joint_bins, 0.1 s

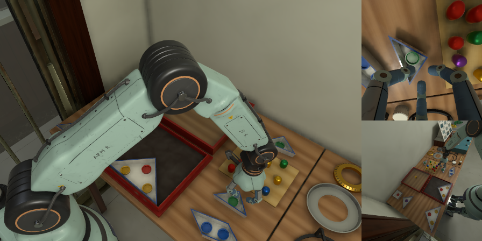R joints 33 41 100 7 33 5, 410 -281 61, -1 0 -100, 73 -69 -1, 28, tips 0 -22 147, 19 11 147, -19 10 147. Torso joints 276. Base. Camera -60 -417 920, 51 43 -75, 63 -77 -1

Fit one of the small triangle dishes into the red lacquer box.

128 131 127 128 126 128 38 128 132 128 124 125 128 131 126 128 128 128 128 128
